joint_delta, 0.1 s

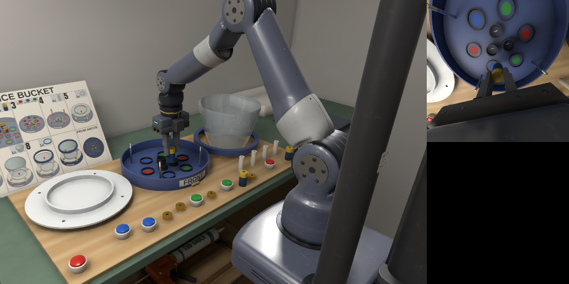R joints -3 45 79 1 56 2, 557 29 106, 0 1 -100, 1 -100 -1, 25. Torso joints 549. Base. Camera -206 607 583, 64 -64 -42, -69 -72 4

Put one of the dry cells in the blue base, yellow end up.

R512565387498545489477 B500500500
